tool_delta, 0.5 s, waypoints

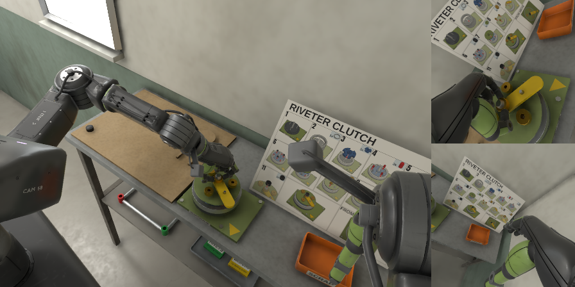R 213 354 183, 0 100 0, 67 0 74, 96, tips 15 -12 123, 21 106 124, 4 106 125, -13 107 122, -28 104 102. L 49 638 502, 1 100 1, -95 1 -31, 11, tips 17 -28 107, 18 -64 108, 6 -45 63, -10 -42 56, -22 -42 51. Base. Camera 736, 5 70 71, 100 -7 0

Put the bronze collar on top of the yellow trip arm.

R501500500500500500500 L500500503500500500489t501494497i501508496m500500500r500500501l501501501 B500500500
